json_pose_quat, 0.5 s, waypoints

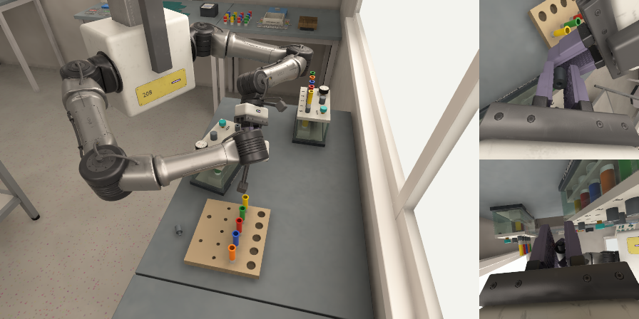R 506 -8 167, -45 54 -71, -77 -64 0, 17. L 487 15 189, 46 -55 -70, -22 -83 50, 17. Base. Camera 928 -518 739, -50 55 -67, 74 68 1
{"right": {"position": [0.506, -0.008, 0.167], "rotation": [0.163, -0.838, 0.390, 0.345], "gripper": 0.017}, "left": {"position": [0.487, 0.015, 0.189], "rotation": [0.284, 0.921, -0.041, 0.262], "gripper": 0.017}, "base": [0.000, 0.000, 0.000]}

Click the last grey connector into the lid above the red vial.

{"right": {"position": [0.515, -0.026, 0.179], "rotation": [0.160, -0.841, 0.388, 0.342], "gripper": 0.024}, "left": {"position": [0.471, 0.025, 0.202], "rotation": [0.276, 0.926, -0.041, 0.253], "gripper": 0.000}}
